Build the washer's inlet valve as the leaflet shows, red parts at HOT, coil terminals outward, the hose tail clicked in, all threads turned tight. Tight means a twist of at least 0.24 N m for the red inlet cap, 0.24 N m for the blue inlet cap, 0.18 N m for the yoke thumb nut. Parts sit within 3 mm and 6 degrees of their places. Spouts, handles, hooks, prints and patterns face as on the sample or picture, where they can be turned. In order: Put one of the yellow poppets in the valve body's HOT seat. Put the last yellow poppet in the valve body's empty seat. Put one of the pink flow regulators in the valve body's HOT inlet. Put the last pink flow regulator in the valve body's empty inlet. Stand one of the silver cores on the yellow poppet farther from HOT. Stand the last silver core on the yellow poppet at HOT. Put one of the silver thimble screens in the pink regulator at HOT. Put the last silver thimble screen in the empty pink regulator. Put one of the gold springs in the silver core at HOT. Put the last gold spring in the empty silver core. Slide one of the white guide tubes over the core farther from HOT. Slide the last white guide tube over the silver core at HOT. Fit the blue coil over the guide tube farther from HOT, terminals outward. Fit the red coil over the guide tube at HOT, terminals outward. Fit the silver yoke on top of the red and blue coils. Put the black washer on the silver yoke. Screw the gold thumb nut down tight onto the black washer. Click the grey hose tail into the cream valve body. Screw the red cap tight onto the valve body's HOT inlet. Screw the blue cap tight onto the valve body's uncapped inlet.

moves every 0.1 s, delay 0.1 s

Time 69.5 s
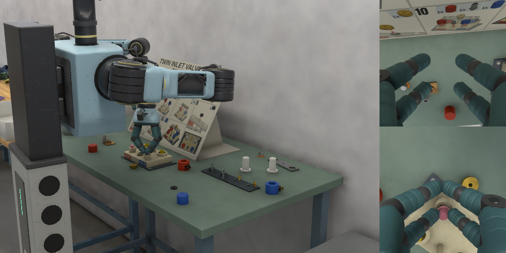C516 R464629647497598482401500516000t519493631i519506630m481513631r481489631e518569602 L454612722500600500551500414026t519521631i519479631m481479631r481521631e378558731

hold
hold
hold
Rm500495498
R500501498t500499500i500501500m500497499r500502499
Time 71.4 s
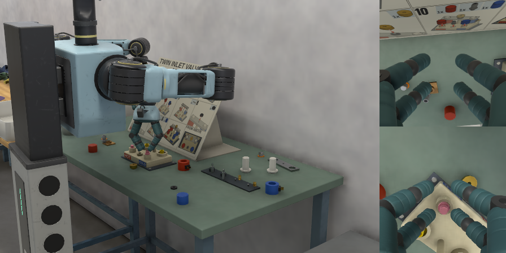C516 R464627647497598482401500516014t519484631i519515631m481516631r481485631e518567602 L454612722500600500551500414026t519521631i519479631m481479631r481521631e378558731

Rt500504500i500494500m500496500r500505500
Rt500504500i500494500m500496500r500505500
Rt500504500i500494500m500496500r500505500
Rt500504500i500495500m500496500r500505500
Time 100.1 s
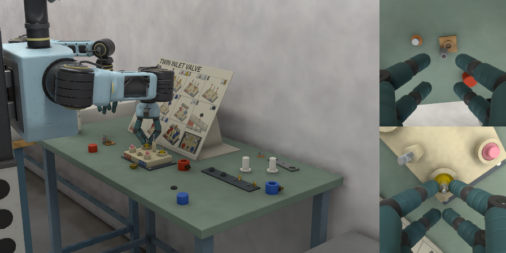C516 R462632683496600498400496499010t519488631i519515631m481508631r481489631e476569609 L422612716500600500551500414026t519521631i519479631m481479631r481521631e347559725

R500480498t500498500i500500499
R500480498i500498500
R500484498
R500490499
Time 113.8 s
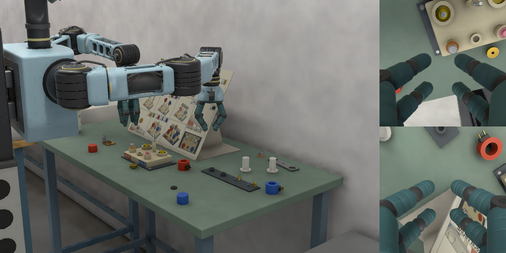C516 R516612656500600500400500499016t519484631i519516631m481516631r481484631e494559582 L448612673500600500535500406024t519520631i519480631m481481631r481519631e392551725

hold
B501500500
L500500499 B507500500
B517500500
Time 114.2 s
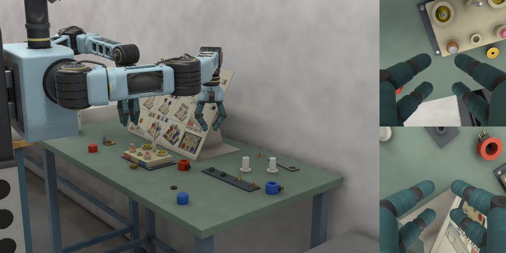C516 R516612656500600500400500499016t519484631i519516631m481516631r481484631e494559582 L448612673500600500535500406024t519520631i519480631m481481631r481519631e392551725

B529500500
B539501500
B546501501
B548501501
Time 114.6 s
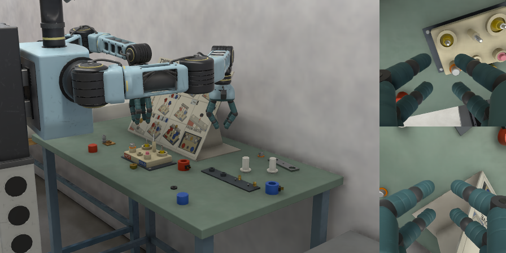C516 R527612663500600500400500499016t519484631i519516631m481516631r481484631e504559588 L460612680500600500535500406024t519520631i519480631m481481631r481519631e402551731

B546500500
B540500500
B532500500
B522501500
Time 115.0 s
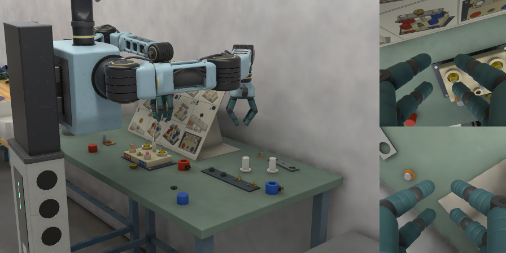C516 R543612672499600500400499499016t519484631i519516631m481516631r481484631e521559598 L475612690500600500535500406024t519520631i519480631m481481631r481519631e418551741

hold
hold
hold
hold
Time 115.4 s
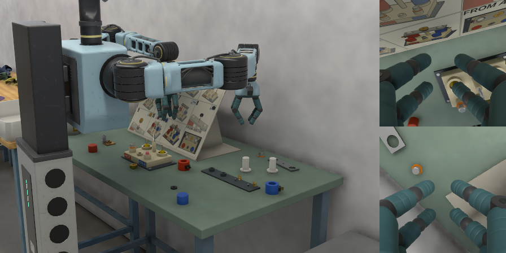C516 R546612675500600500400500499016t519484631i519516631m481516631r481484631e526559601 L479612692500600500535500406024t519520631i519480631m481481631r481519631e423551744

hold
hold
hold
hold
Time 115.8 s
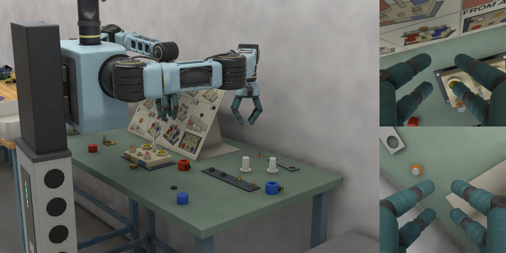C516 R547612675499600500400499499016t519484631i519516631m481516631r481484631e525559601 L479612692500600500535500406024t519520631i519480631m481481631r481519631e423551744

hold
hold
hold
R501502500501499500500t500496500i500504500m500505500r500496500
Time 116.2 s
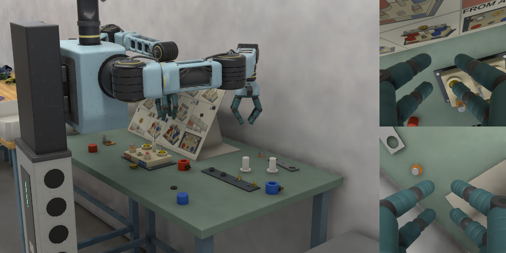C516 R547612675500600500400500499016t519484631i519516631m481516631r481484631e526559601 L479612692500600500535500406024t519520631i519480631m481481631r481519631e423551744

R503504500502499500500t500495500i500505500r500495500
R507509501504497500500
R511513502506496500500
R516519504509494500500
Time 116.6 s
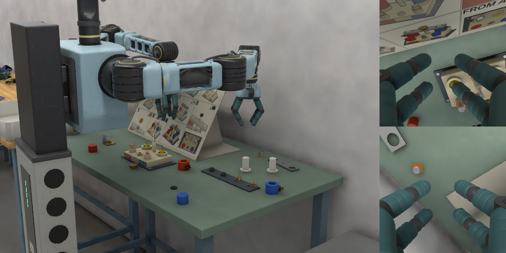C516 R548614676499600502400500497025t519479631i519521631m481520631r481480631e526560601 L479612692500600500535500406024t519520631i519480631m481481631r481519631e423551744

R520524504510493500500
R522529505511492501500
R522531505512492501500
R519531505511493501500
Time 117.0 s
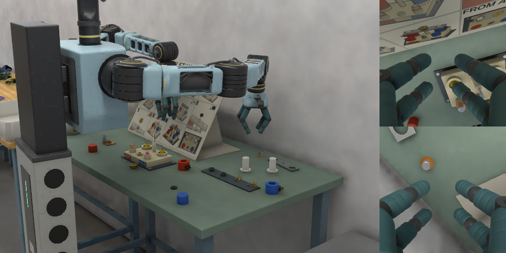C516 R554620677498599511400499490026t519479631i519521631m481521631r481479631e526564600 L479612692500600500535500406024t519520631i519480631m481481631r481519631e423551744

R516530504510494501500
R511525502507495500500
R506519501505497500500
R503511500
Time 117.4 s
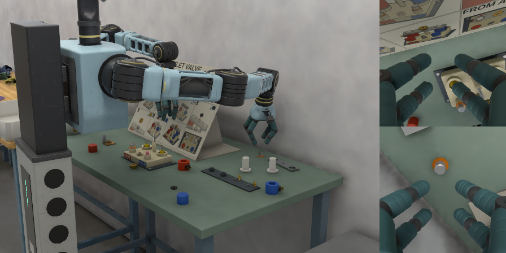C516 R560631679495597522402499482026t519479631i519521631m481521631r481479631e526570600 L479612692500600500535500406024t519520631i519480631m481481631r481519631e423551744

hold
hold
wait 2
R498502499
R497506499
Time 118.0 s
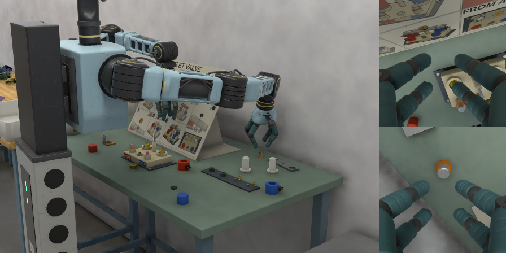C516 R560633679495597524402500481026t519479631i519521631m481521631r481479631e525572599 L479612692500600500535500406024t519520631i519480631m481481631r481519631e423551744

R497513499
R498517499
R499517499
R499514499
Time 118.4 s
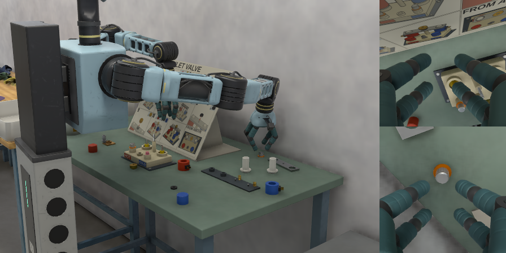C516 R560636679495597524402500481026t519479631i519521631m481521631r481479631e525573600 L479612692500600500535500406024t519520631i519480631m481481631r481519631e423551744

hold
hold
R499501499
hold
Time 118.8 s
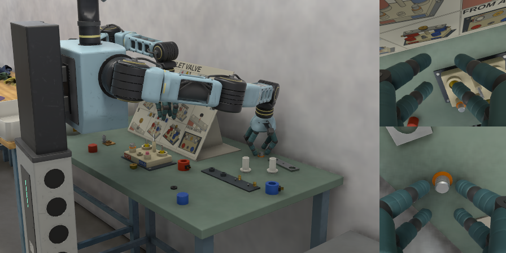C516 R560640679495597524402500481026t519479631i519521631m481521631r481479631e524575600 L479612692500600500535500406024t519520631i519480631m481481631r481519631e423551744

hold
hold
Rt500505500i500494500m500495500r500505500
hold
Rt500506500i500494500m500495500r500505500
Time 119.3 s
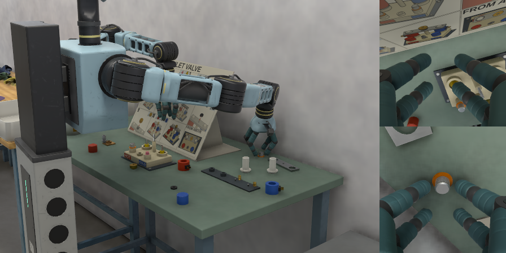C516 R560640679495597524402500481022t519481631i519519631m481519631r481481631e524575600 L479612692500600500535500406024t519520631i519480631m481481631r481519631e423551744

Rt500506500i500494500m500495500r500505500
Rt500506500i500494500m500495500r500505500
Rt500501500i500499500m500495500r500505500
Rm500495500r500505500
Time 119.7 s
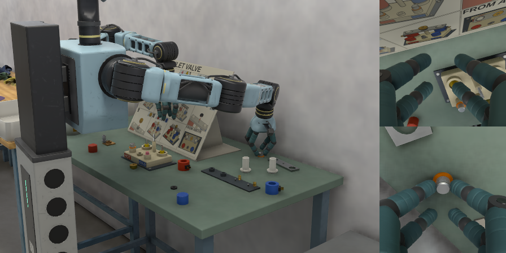C516 R560640679495597524402500481012t519486632i519515632m481513631r481486631e524575600 L479612692500600500535500406024t519520631i519480631m481481631r481519631e423551744

Rm500495500r500505500
Rm500495500r500505500
Rm500495500r500505500
Rt500502500i500497499m500499500r500501500
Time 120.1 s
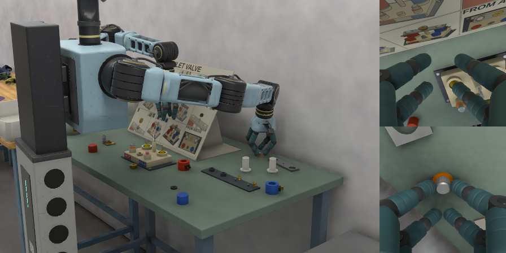C516 R560640679495597524402500481014t519485632i519515632m481508631r481492631e524575600 L479612692500600500535500406024t519520631i519480631m481481631r481519631e423551744

Rt500505498i500492497m500495497r500505497
Rt500507497i500489496m500493496r500507496
R499497499
R499495499t500506498m500493497r500507497
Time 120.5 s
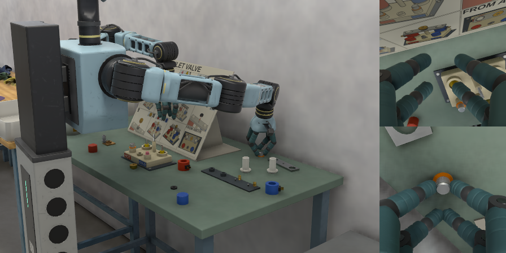C516 R560640679495597524402500481011t519487631i519514631m481506630r481494630e524575600 L479612692500600500535500406024t519520631i519480631m481481631r481519631e423551744

R499490499
R499485499
R499482499
R499481499
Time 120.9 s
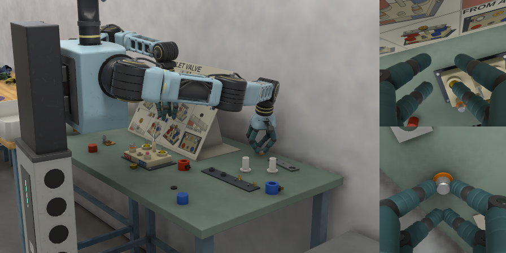C516 R560637679496597524402500482011t519487631i519514631m481506630r481494630e525574600 L479612692500600500535500406024t519520631i519480631m481481631r481519631e423551744

R499485499
R499489499
R499493499
hold
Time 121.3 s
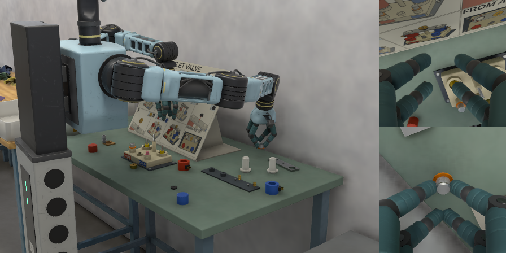C516 R560633679495597524402500481011t519487631i519514631m481506630r481494630e525572599 L479612692500600500535500406024t519520631i519480631m481481631r481519631e423551744

hold
hold
hold
R498494499500499500500
R496489498500498500500
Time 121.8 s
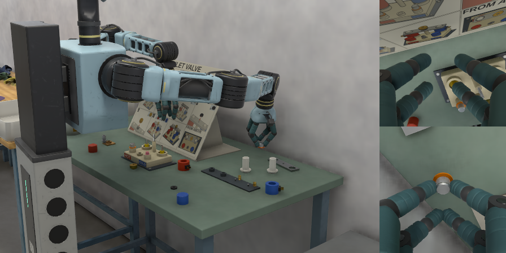C516 R560632679495597524402500481011t519487631i519514631m481506630r481494630e526571599 L479612692500600500535500406024t519520631i519480631m481481631r481519631e423551744

R488482494500494500500
R478477489500489500500
R463478482500482500500
R451482476500476500500
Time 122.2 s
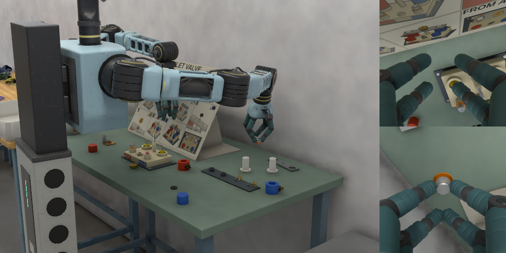C516 R556627677494597523403500474011t519487631i519514631m481506630r481494630e527569596 L479612692500600500535500406024t519520631i519480631m481481631r481519631e423551744

R442489472500472500500
R438494471499470501500
R436497471499470501500
R435499471499469501500
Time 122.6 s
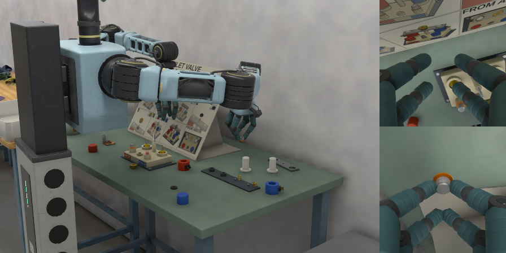C516 R538623670488597521415501447011t519487631i519514631m481506630r481494630e529568584 L479612692500600500535500406024t519520631i519480631m481481631r481519631e423551744

R434499472499469501500
R433499474499469501500
R432499477499469501500
R432500479499469501500
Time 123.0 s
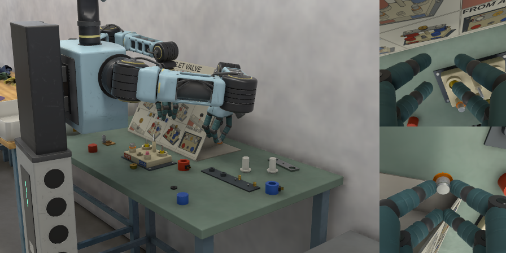C516 R517623661483597515437501423011t519487631i519514631m481506630r481494630e529569577 L479612692500600500535500406024t519520631i519480631m481481631r481519631e423551744

R431500482499469501500e500500507
R430500484499469501500
R430500486499469501500
R429500488500469501500
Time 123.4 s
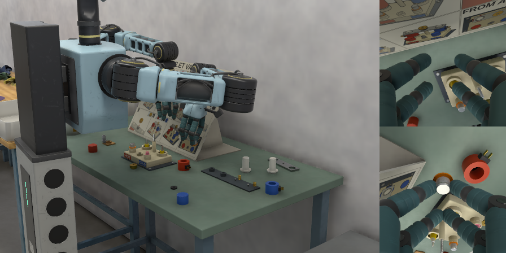C516 R496623656479597508465500406011t519487631i519514631m481506630r481494630e529569578 L479612692500600500535500406024t519520631i519480631m481481631r481519631e423551744

R430500489500469501500
R431501489500470501500
R436502490499473501500
R444504491500476501500
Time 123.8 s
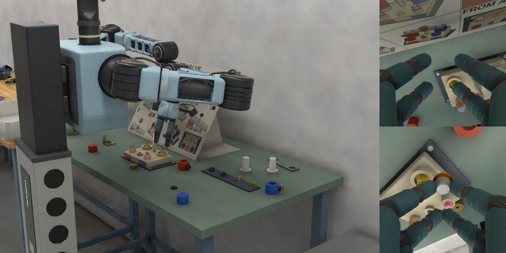C516 R474623653478597500498500400011t519487631i519514631m481506630r481494630e528570587 L479612692500600500535500406024t519520631i519480631m481481631r481519631e423551744

R459505493500482501500
R473506495500488501500
R485505497
R493503498500497500500
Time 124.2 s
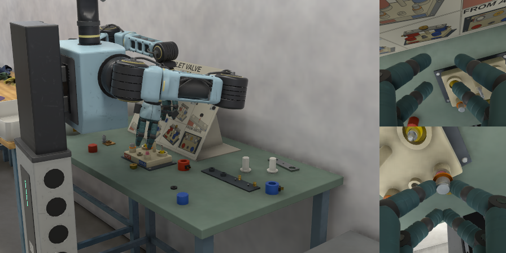C516 R461625651477597495517499402011t519487631i519514631m481506630r481494630e526572597 L479612692500600500535500406024t519520631i519480631m481481631r481519631e423551744

R497501499
hold
hold
hold
R500502500
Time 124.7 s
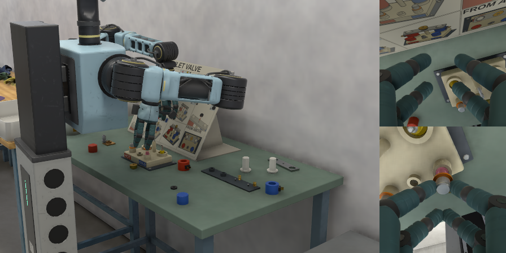C516 R460626651478597495519499402011t519487631i519514631m481506630r481494630e525573599 L479612692500600500535500406024t519520631i519480631m481481631r481519631e423551744

R501504500
R501506500
R501506500
R500505499
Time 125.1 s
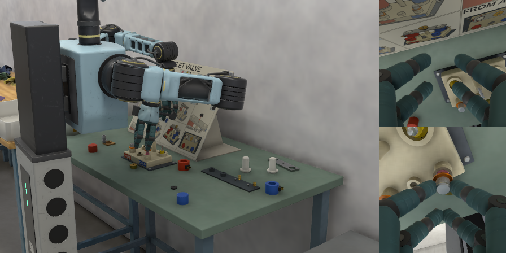C516 R460627651478597495519499402011t519487631i519514631m481506630r481494630e525573599 L479612692500600500535500406024t519520631i519480631m481481631r481519631e423551744

hold
R499503499
R499504499
R499504499
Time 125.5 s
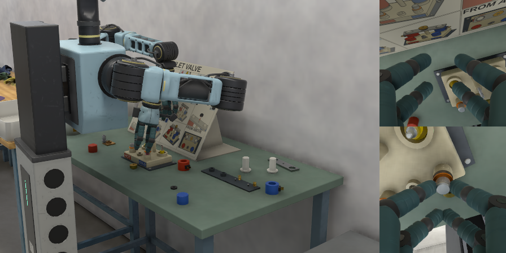C516 R460628651478597495519499402011t519487631i519514631m481506630r481494630e525574599 L479612692500600500535500406024t519520631i519480631m481481631r481519631e423551744

R499503499
R500502499
hold
hold
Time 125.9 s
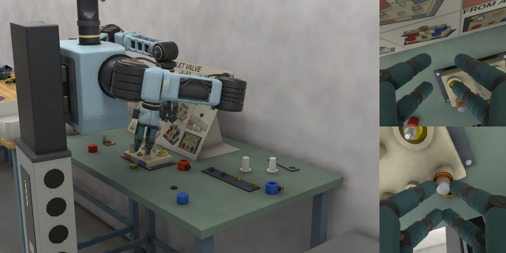C516 R460629651477597495519499402011t519487631i519514631m481506630r481494630e525574599 L479612692500600500535500406024t519520631i519480631m481481631r481519631e423551744

hold
Rt500504499i500492497m500495498r500505498
R499501499t500501499i500497499m500498499r500502499
Rt500499500i500501500m500501500r500499500
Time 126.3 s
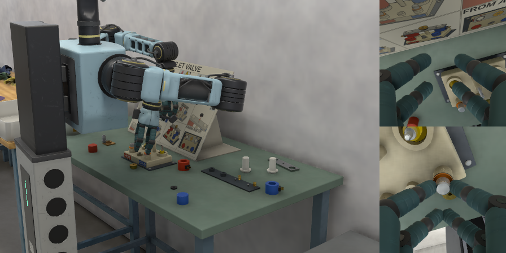C516 R461629651478597495519499402011t519487631i519514631m481506630r481494630e525574599 L479612692500600500535500406024t519520631i519480631m481481631r481519631e423551744

R499500499t500497500i500504500m500503500r500497500
R500497500t500495500i500505500m500505500r500495500
R500492499t500492499i500507499m500511500r500489500
R500485499t500496500i500503500
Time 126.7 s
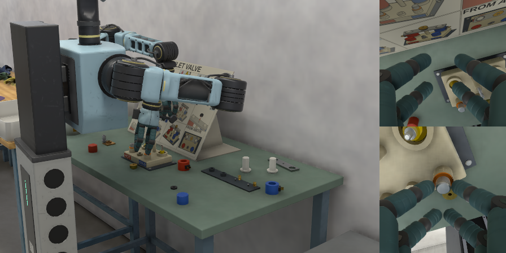C516 R460629651478597495519499402019t519483631i519518631m481510630r481490630e525574599 L479612692500600500535500406024t519520631i519480631m481481631r481519631e423551744

R499480499t500499500i500501500m500508501
R499481499
R499484499i500499500m500502500r500498501
hold
